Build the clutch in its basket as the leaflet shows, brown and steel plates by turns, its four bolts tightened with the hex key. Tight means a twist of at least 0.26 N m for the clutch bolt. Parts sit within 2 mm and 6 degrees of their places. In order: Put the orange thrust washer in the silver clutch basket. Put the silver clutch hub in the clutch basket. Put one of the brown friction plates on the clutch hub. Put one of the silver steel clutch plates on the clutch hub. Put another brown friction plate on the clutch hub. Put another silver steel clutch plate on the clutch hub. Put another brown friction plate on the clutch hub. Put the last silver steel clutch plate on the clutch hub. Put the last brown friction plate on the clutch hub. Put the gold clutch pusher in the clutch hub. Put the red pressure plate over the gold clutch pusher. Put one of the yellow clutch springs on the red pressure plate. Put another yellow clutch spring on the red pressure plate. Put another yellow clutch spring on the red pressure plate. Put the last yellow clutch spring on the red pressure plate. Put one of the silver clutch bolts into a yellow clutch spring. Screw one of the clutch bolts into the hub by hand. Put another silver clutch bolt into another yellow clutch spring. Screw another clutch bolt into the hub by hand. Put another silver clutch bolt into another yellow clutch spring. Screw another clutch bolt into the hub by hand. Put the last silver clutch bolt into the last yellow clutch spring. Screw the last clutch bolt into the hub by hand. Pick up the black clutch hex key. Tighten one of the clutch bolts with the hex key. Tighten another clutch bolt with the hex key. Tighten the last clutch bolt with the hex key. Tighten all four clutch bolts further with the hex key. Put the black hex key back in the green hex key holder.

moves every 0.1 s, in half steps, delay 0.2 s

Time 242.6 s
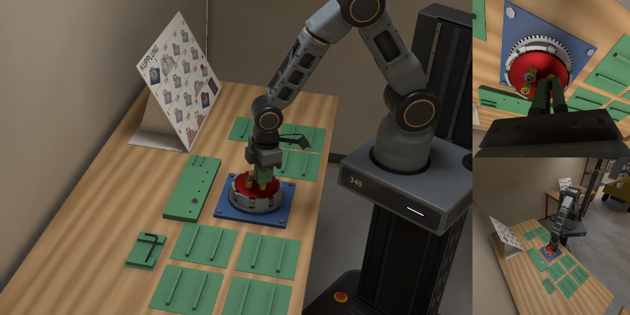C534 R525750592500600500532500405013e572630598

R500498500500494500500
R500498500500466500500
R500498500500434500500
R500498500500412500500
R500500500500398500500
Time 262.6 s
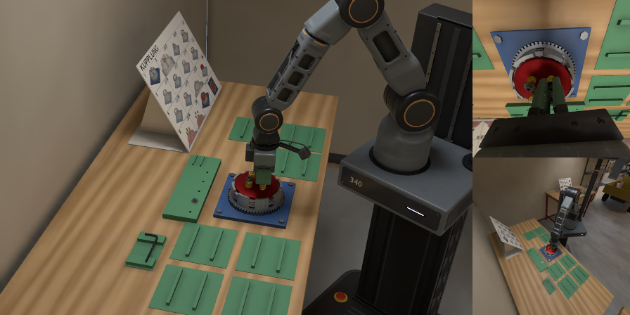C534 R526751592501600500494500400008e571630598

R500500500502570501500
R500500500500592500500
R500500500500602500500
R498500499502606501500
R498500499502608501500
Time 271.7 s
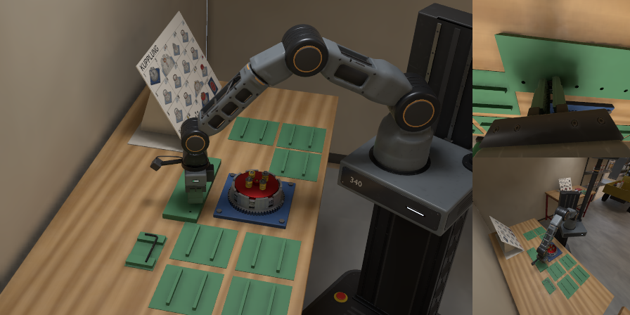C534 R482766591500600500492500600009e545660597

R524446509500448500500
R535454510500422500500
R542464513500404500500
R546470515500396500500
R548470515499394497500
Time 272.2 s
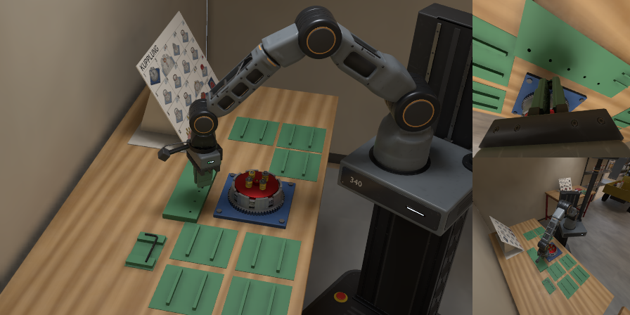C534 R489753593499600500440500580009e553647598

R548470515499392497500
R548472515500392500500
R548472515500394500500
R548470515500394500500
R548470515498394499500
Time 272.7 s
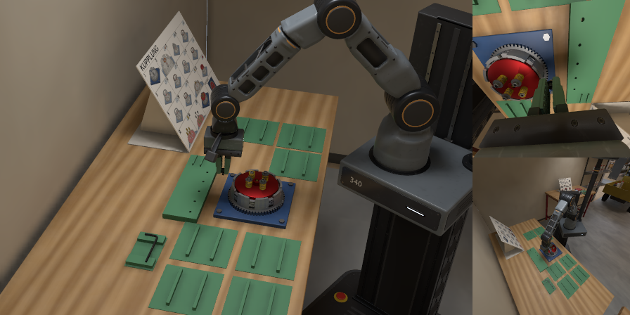C534 R501745597500600500400500501009e561638600

R548470515499394497500
R546472515500394500500
R544480514500398500500
R535504510500422500500
R523528508501452498500
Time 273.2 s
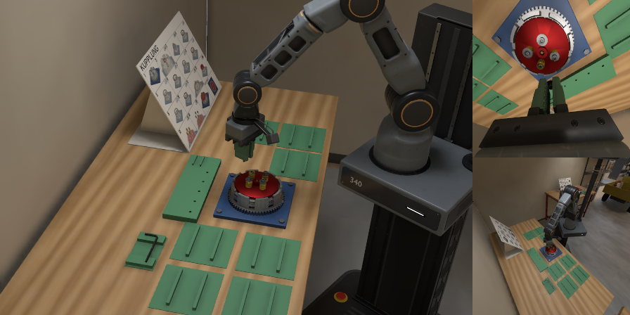C534 R515737602500600500453500412009e575628603

R509540503501478498500
R502536501
R502522501
hold
hold
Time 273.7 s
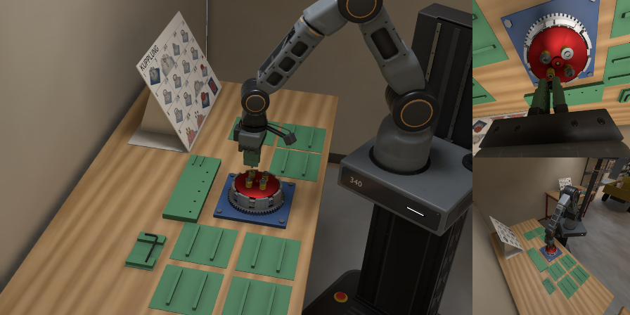C534 R518745603500600500474501403009e572629603

hold
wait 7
R500508500
R499516502
R497512501
hold
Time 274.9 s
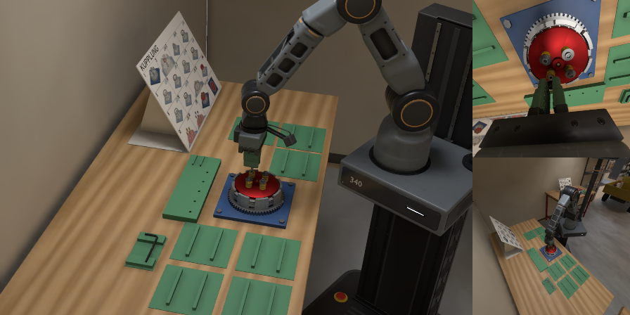C534 R518746603500600500474501404009e571631603

hold
hold
R502504501
R502508501
R500510500
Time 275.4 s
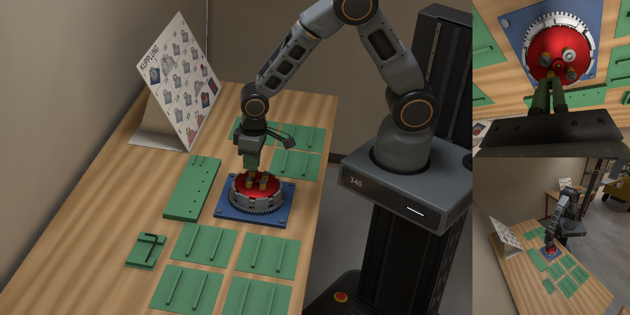C534 R518748603500600500474501404009e570631603

R500510500
R500510500
R500510500
hold
R501500498
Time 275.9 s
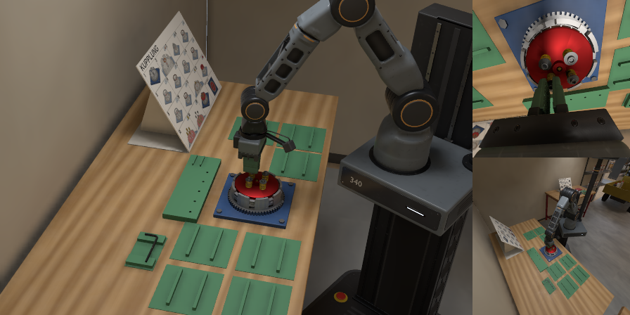C534 R518750603500600500474500404009e568632603

hold
hold
R500500500
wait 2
R500500500500532500500
R500500500500568500500
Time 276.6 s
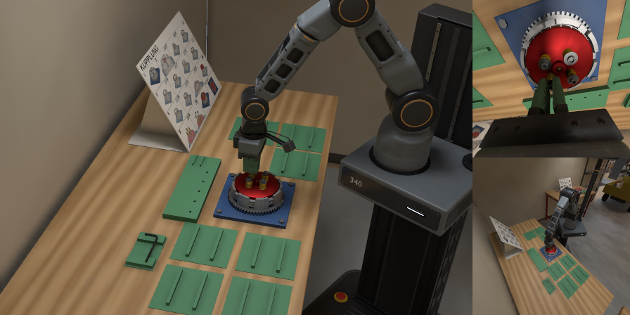C534 R518750603500600501474501404009e569632603

R500500500500590500500
R500500500500600500500
R501500498500604500500
R501500498500606500500
R501500498502606501500
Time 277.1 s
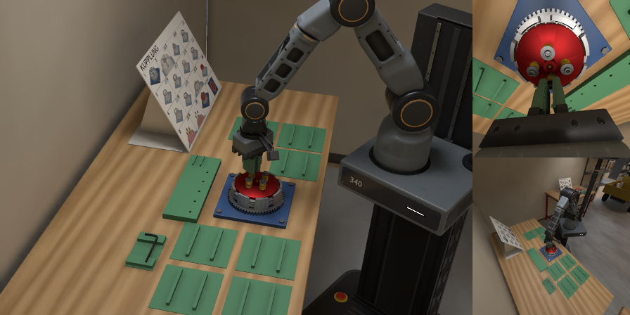C534 R518750603500600500411500454009e569632603

R500500500502606501500
R500500500500606500500
R501500498500606500500
R501500498500604500500
R501500498500604500500
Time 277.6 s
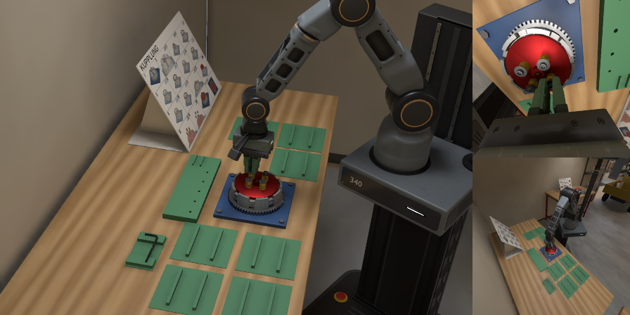C534 R518750603500600500414500550009e569632603

R500500500501606498500
R500500500501606498500
R498500499500606500500
R498500499502606501500
R498500499502606501500
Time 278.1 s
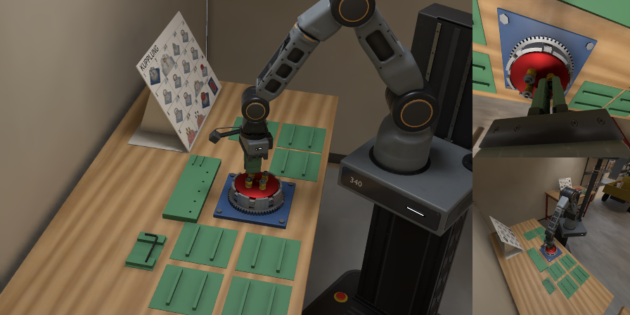C534 R519750603500600500485500599009e569632603

R498500499500606500500
R498500499500606500500
R498500499502604501500
R500500500502604501500
R500500500500606500500
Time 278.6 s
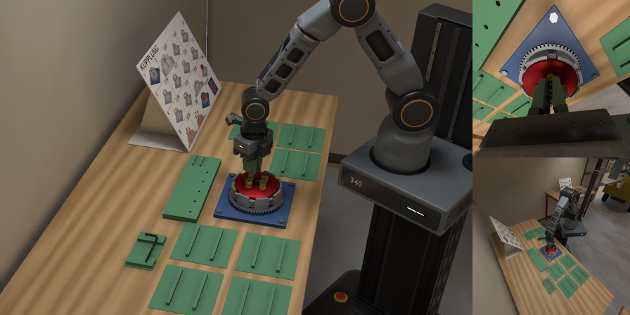C534 R518750603500600500576500565009e569632603

R499500502500606500500
R499500502502606501500
R500500500502606501500
R500500500500604500500
R500500500500604500500
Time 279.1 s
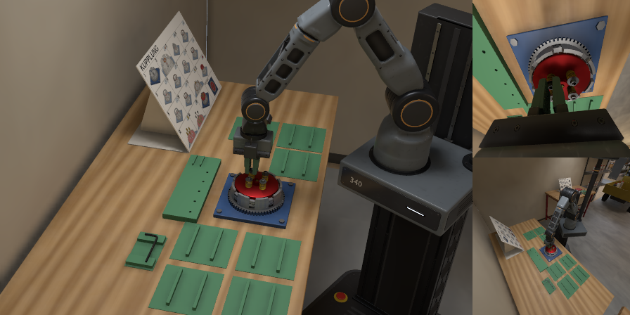C534 R518750603500600500593500462009e569632603

R500500500501604498500
R500502500501594498500
R500502500500580500505
R500502500502548501500
hold
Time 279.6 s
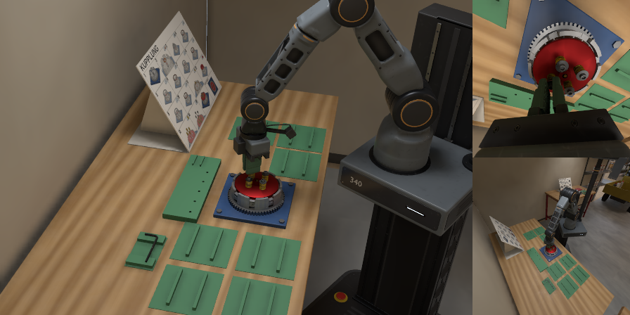C534 R518750603500600500534500406009e568632603

hold
hold
R500500500
R500498500500494500500
R500498500498466499500
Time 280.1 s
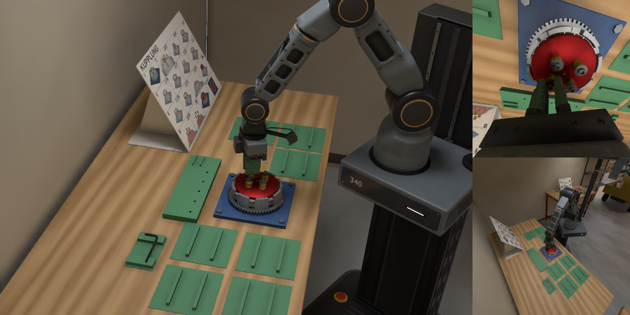C534 R518750603500600500521500402014e568632603

R500498500498434499500
R500500500500412500500
R500500500499398502500
R501500498498394499500
R502500501500392500500
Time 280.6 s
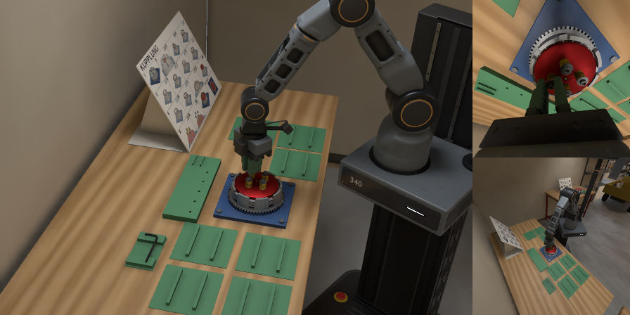C534 R518750603500600500575500434014e568632603

R500500500500392500500
R500500500498394499500
R500500500498394499500
R502500501497392501500
R502500501499392502500
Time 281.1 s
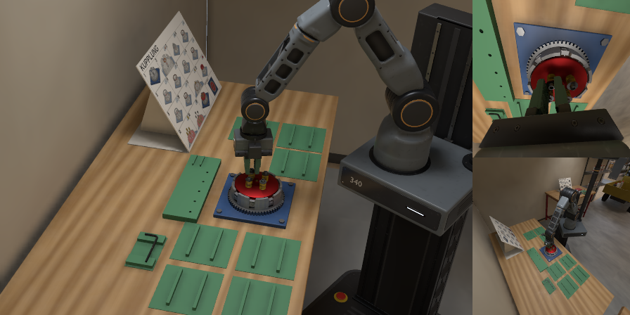C534 R518750603500600500598500519014e568632603

R500500500500394500500
R500500500500394500500
R500500500500392500500
R502498501500392500500
R500500500498394499500
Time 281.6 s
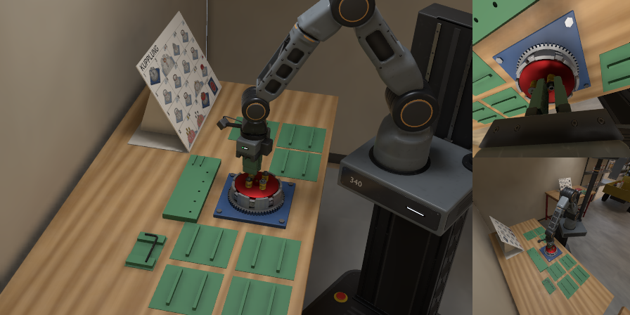C534 R518750603500600500526500597014e569632603

R499500502498394499500
R499500502500392500500
R500500500500392500500
R500500500500394500500
R500500500498394499500
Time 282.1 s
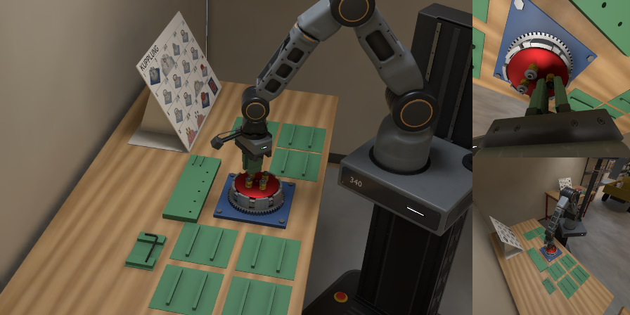C534 R518750603500600500431500572014e569632603

R500500500498392499500
R498500499499392502500
R498500499499394502500
R500500500500394500500
R500500500500392500500
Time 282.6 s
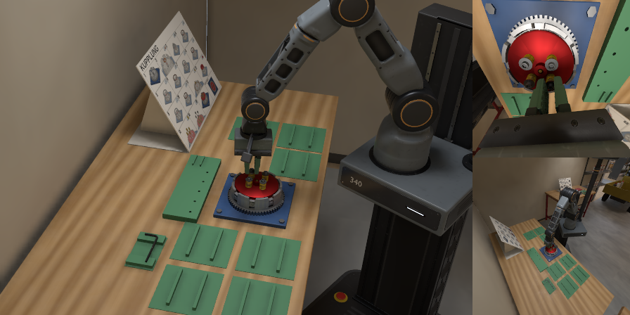C534 R518750603500600500402500480014e569632603

R500500500498392499500
R500500500498394499500
R500500500500404500500
R498500499499420502500
R500500500500454500500
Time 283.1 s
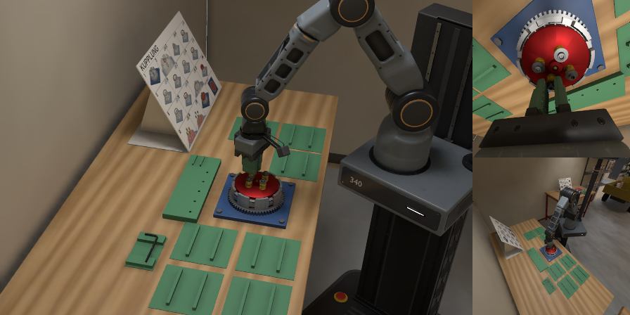C534 R518750603500600500463500407014e568632603

R500500500500484500500
hold
R500500500500502500494
hold
hold
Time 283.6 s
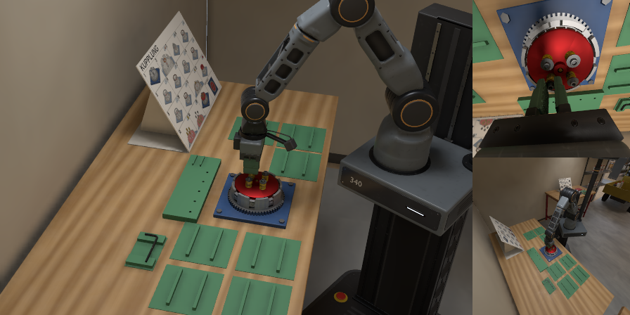C534 R518750603500600500483500401014e568632603

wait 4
R500500500500500500497
hold
hold
R500500500500534500500
R500500500500570500500
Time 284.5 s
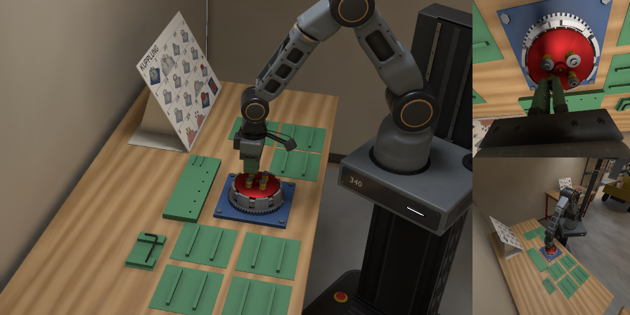C534 R518750603500600500483500402009e568632603

R500500500500590500500
R500500500500602500500
R500500500500606500500
R500500500502608501500
R500500500503608499500
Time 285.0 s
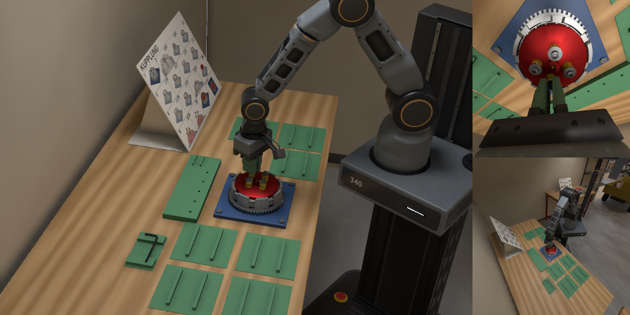C534 R518750603500600500427500431008e568632603

R500502500500606500500
R500502500500606500500
R501500498500608500500
R501500498501608498500
R501502498501608498500
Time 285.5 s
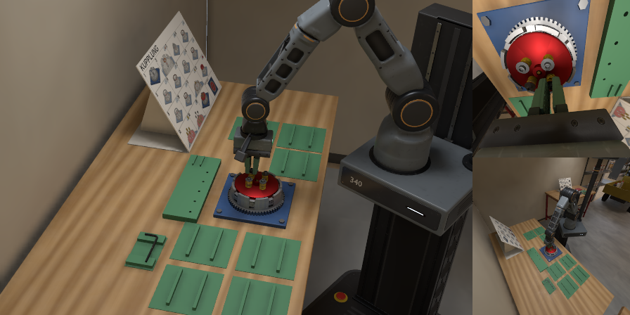C534 R518750603500600500406500535008e569632603

R500502500502608501500
R500502500502608501500
R501502498500606500500
R500502500500606500500
R498502499500608500500
